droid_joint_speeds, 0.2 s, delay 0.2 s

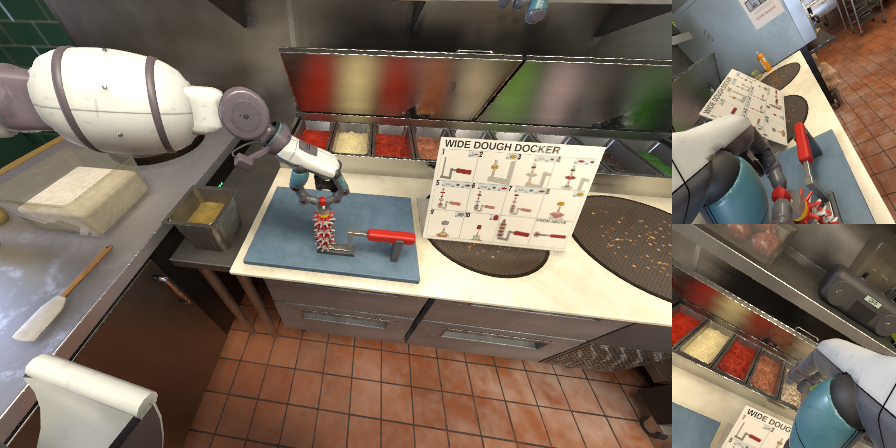R joints 111 35 -52 102 68 -111 54, 681 -125 1462, 0 0 -100, 100 0 0, 119, tips 21 -14 152, 30 130 154, 6 130 155. L joints 125 64 -116 122 107 -38 -23, 564 157 1105, 4 -7 -100, -33 94 -8, 4, tips 24 -40 133, 28 -72 135, 9 -56 79. Torso joints 528. Base. Head 14 48. Camera 154 20 1503, 65 17 -74, 25 -97 0

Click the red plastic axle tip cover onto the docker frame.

[0.01, -0.01, 0.00, -0.01, 0.00, 0.00, -0.01, 0.00, 0.000, 0.000, 0.000, 0.000, 0.000, 0.000, 0.000, 0.000, 0.000, 0.06, -0.02, -0.11, 0.00, 0.01, 0.06, -0.02, 1.00, 0.000, 0.000, 0.000, 0.000, 0.000, 0.000, 0.000, 0.000, 0.000, -0.003, 0.000, 0.000, 0.00, 0.00, 0.00]
